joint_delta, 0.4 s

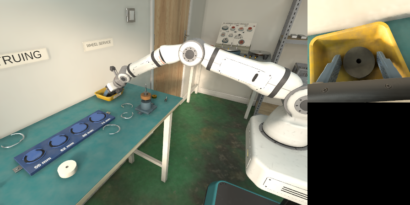R joints 0 69 50 -27 18 -146, 944 -37 20, 70 -14 -70, -20 -98 0, 66. Torso joints 449. Base. Camera 295 647 460, 39 -78 -49, -89 -45 1

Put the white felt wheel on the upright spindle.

R496426588505484490500 B500500500
